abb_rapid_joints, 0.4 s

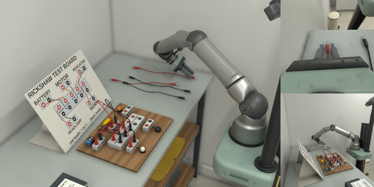R joints 25 60 -9 66 -24 99 -34, 435 -351 26, -81 -10 -59, -12 99 0, 24. Torso joints 440. Camera -100 1265 1048, 39 -73 -56, -89 -46 -2
MoveAbsJ [24.9,59.6,-9.2,65.8,-23.7,99.4,-33.6], vmax, fine, tool0;
g_MoveTo 24.3;
Set_torso [439.9];

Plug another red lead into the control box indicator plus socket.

MoveAbsJ [25.1,60.3,-9.2,65.8,-23.5,98.6,-33.2], vmax, fine, tool0;
